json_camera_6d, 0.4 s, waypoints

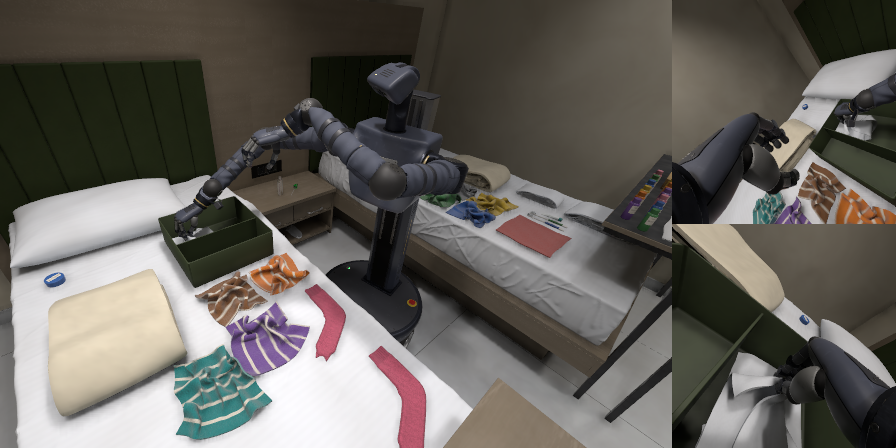R -599 50 1261, -22 87 44, -73 15 -67, 0, tips 13 40 124, 22 51 126, 2 50 128, -13 47 122, -28 49 110. L -235 -188 972, -32 81 50, 93 17 33, 43, tips 15 -18 124, 21 -75 126, 4 -76 125, -13 -76 122, -27 -78 110. Base. Camera 1437, 7 -83 -56
{"right": {"position": [-0.599, 0.050, 1.261], "rotation": [0.646, 0.468, -0.603, -0.731, 0.151, -0.665], "gripper": 0.000, "thumb": [0.013, 0.040, 0.124], "index": [0.022, 0.051, 0.126], "middle": [0.002, 0.050, 0.128], "ring": [-0.013, 0.047, 0.122], "little": [-0.028, 0.049, 0.110]}, "left": {"position": [-0.235, -0.188, 0.972], "rotation": [-0.180, -0.565, 0.805, 0.930, 0.168, 0.326], "gripper": 0.043, "thumb": [0.015, -0.018, 0.124], "index": [0.021, -0.075, 0.126], "middle": [0.004, -0.076, 0.125], "ring": [-0.013, -0.076, 0.122], "little": [-0.027, -0.078, 0.110]}, "base": [0.000, 0.000, 0.000]}

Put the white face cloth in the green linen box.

{"right": {"position": [-0.602, 0.056, 1.262], "rotation": [0.639, 0.468, -0.610, -0.735, 0.140, -0.664], "gripper": 0.000, "thumb": [0.021, 0.080, 0.101], "index": [0.018, 0.026, 0.113], "middle": [0.006, 0.035, 0.119], "ring": [-0.013, 0.047, 0.122], "little": [-0.028, 0.050, 0.110]}, "left": {"position": [-0.235, -0.188, 0.972], "rotation": [-0.180, -0.565, 0.805, 0.931, 0.167, 0.326], "gripper": 0.043, "thumb": [0.015, -0.018, 0.124], "index": [0.021, -0.075, 0.126], "middle": [0.004, -0.076, 0.125], "ring": [-0.013, -0.076, 0.122], "little": [-0.028, -0.077, 0.109]}, "base": [0.000, 0.000, 0.000]}
